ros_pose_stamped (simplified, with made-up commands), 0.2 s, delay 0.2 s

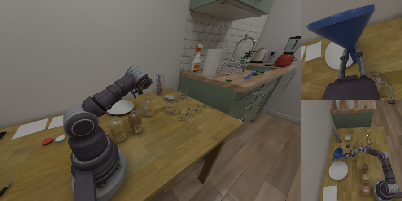R 270 331 888, -2 83 -56, 100 2 0, 17. Camera 47 -262 1155, 45 76 -47, 86 -51 0
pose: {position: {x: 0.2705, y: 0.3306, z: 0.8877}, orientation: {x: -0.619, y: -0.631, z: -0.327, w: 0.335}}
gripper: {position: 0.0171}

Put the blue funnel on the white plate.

pose: {position: {x: 0.2007, y: 0.3714, z: 0.8212}, orientation: {x: -0.658, y: -0.715, z: -0.160, w: 0.172}}
gripper: {position: 0.0000}
